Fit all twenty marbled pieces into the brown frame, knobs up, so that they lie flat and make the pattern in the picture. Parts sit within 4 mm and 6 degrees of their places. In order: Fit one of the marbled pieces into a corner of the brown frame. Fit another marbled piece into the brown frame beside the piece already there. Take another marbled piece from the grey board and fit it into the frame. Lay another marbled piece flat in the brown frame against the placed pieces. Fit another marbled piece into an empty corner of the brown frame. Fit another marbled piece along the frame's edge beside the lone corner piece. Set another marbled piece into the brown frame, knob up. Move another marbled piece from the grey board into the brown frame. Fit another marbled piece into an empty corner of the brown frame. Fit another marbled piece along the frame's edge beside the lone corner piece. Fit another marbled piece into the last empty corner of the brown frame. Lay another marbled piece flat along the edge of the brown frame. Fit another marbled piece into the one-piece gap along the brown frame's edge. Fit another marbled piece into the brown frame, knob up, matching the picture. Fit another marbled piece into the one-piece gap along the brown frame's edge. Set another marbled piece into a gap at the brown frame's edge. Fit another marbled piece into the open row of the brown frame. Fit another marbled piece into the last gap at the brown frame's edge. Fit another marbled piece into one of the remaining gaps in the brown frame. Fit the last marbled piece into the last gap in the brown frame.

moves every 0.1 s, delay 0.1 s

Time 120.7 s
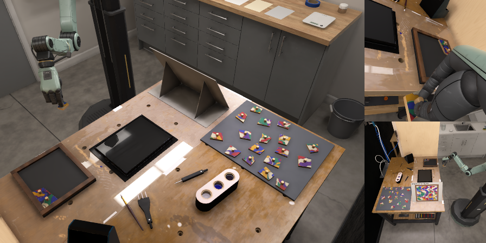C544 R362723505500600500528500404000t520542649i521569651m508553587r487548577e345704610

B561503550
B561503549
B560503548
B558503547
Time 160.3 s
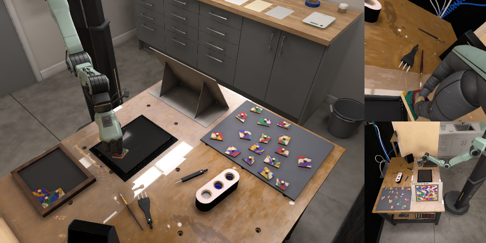C544 R437724440501600500531500405000t520543649i521571650m508553587r487548577e383691540

R488501494500503500500
R474503486500506500500
R459505480500510500500
R448506476500512500500
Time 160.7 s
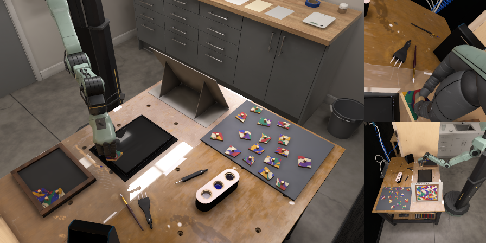C544 R426725435500600500522500402000t520543649i521571650m508553587r487548577e379691538

R443507476500513500500
R442508478499514500500
R442510480499514501500
R442511483500513501500
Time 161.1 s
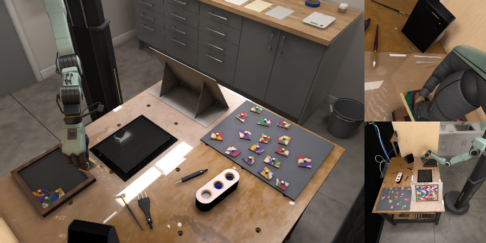C544 R400729425500600500501500400000t520543649i521571650m508553587r487548577e370692535

R441513485500513501500
R443516487500513500500
R450520490500511500500
R460523493499509501500
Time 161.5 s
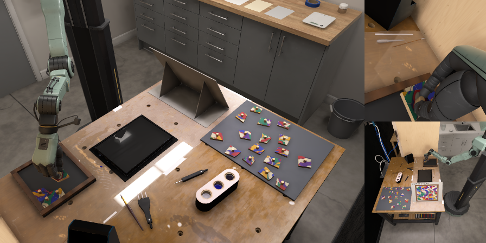C544 R375737419501600500482501402000t520543649i521571650m508553587r487548577e361692533

R478525497499505501500
R493523500
R500513500
hold
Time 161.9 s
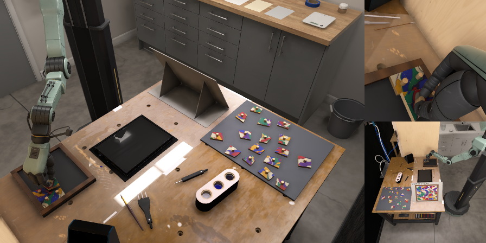C544 R369746418500600500478500402000t520543649i521571650m508553587r487548577e358693534

hold
hold
R500504501498500501500
R500508501497499501500
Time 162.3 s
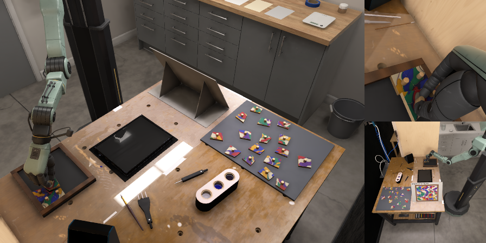C544 R369746418499600498478498403000t520543649i521571650m508553587r487548577e359694535

R500508499
R500505497
R500502497
R500502499
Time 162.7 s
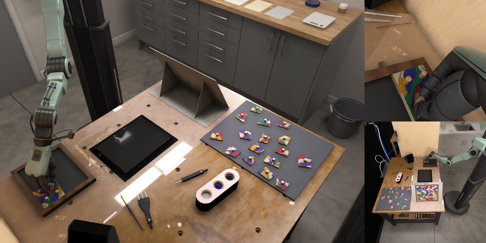C544 R370749417499600497479497402000t519543649i521571650m508553587r487548577e358694535

Rm500500499
hold
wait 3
R499501499
hold
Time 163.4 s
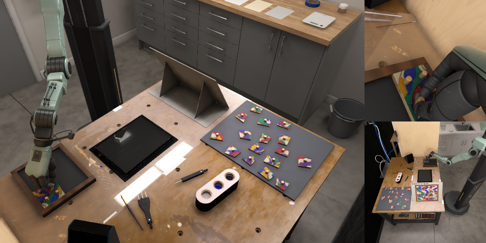C544 R370749417499600497479497402000t519543649i521571650m508553586r487548577e358694534

R500500499
hold
hold
hold
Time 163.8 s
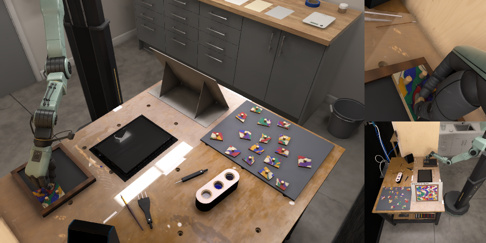C544 R369749417499600497479497402000t519542649i521571650m508553586r487548577e358694534

R500501500t500499500i500502500m500500501
Rt500493500i499507500m500500502r500500502
Rt500489500i499510500r500500503
Ri499509500m499500502
hold
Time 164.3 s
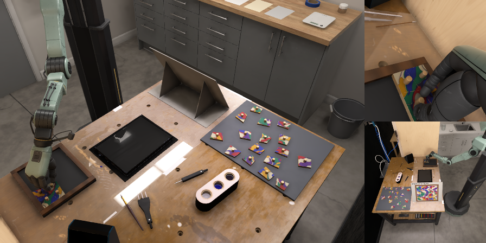C544 R369749417499600497479497402012t519534649i521578650m508553588r487548579e358694534

R500500500m500500501
R500499500
R500490500
R501479501
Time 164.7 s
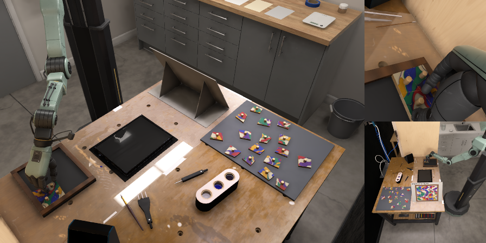C544 R369748417499600497479497402017t519531649i520581650m508553589r487548580e358694534

R508471505
R519468512
R534472523501499500500
R547478532501498500500
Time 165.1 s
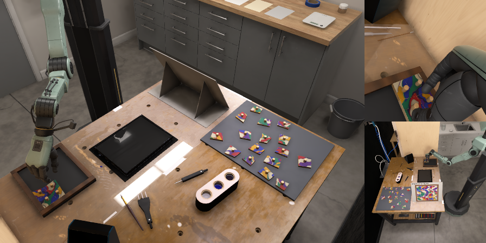C544 R378735423500600497479497402017t519531649i520582650m508553589r487548580e362696537

R551483537501497500500
R551486540501497500500
R548488543502498500500
R547489545502498500500
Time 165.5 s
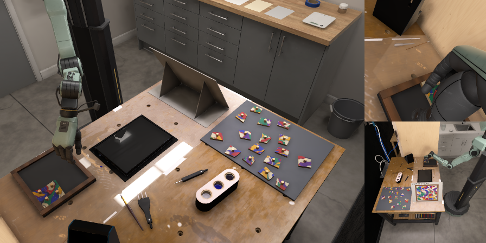C544 R400728440500600497483497402017t519531649i520582650m508553589r487548580e371702547

R545490547502497500500
R543492549502497500500
R541492551502497500500
R538493553
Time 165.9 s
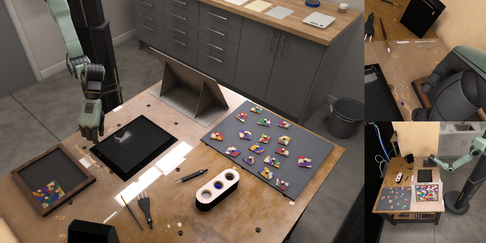C544 R419723462500600498487498401017t519531649i520582650m508553589r487548580e377706558

R536493555502498500500
R533493557502497500500
R529494559502497500500
R526495558502497500500
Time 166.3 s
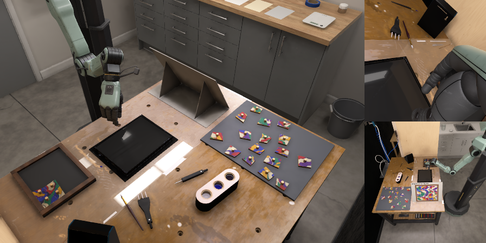C544 R433720487500600498490498400017t519531649i520582650m508553589r487548580e381710570

R520496548
R512497534501498500500
R506499518
hold
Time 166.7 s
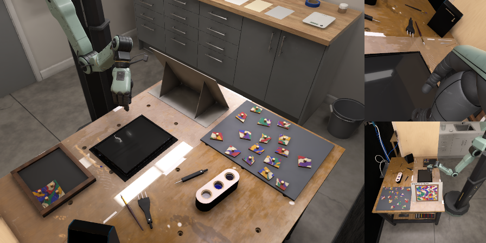C544 R439719503500600499493499400017t519531649i520582650m508553589r487548580e382712577

hold
R500500500
hold
hold
hold
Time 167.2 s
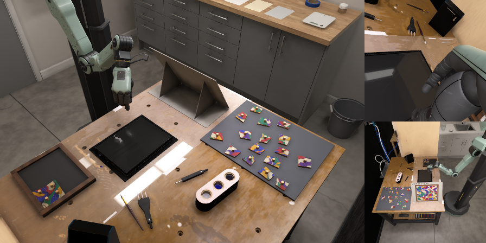C544 R439719503500600499493499400017t519531649i520582650m508553589r487548580e382712577

R501500500
hold
hold
hold
B499500499
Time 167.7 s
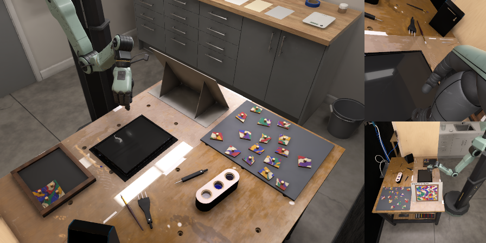C544 R440719503500600500493500400017t519531649i520582650m508553589r487548580e382712577

B497500497
B495500495
R500499501 B492500492
B488500489
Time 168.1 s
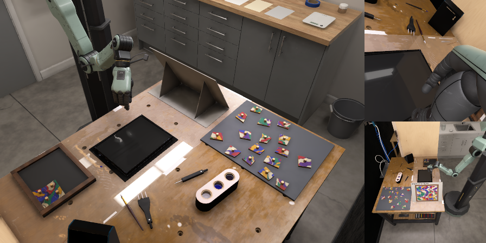C544 R439719504500600500492500400017t519531649i520582650m508553589r487548580e382712578

B485500486
B482500483
B480500481
B477500478
